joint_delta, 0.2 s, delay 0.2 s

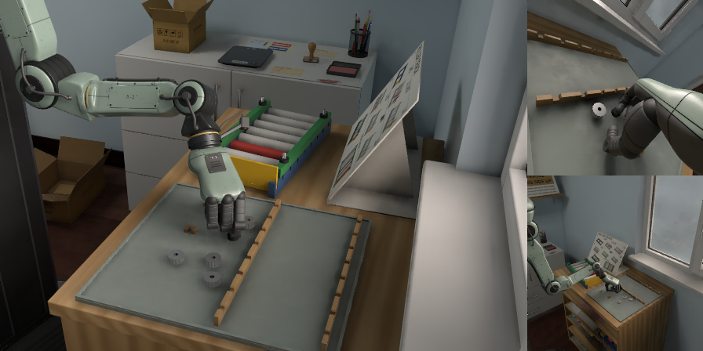R joints -15 6 92 -31 -73 53, 613 44 13, 5 -3 -100, 81 -58 6, 16, tips 22 31 129, 23 81 130, 8 52 90, -14 48 80. Torso joints 758. Base. Camera 1153 -718 668, -45 74 -49, 84 54 4

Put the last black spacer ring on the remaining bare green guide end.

R514505518510485475501t500500500i500500501m500500500r500500500 B500500500
